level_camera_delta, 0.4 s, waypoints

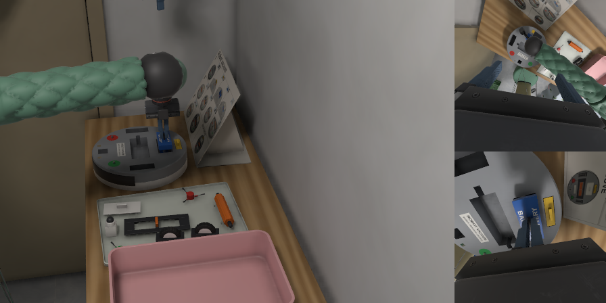R -219 1028 1881, 0 100 0, 98 0 18, 5. L -231 574 1893, 0 100 0, 50 0 -87, 110. Camera 1921, 0 50 86, 100 0 0

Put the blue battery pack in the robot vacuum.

R500503497500499500495 L500500500500500500500
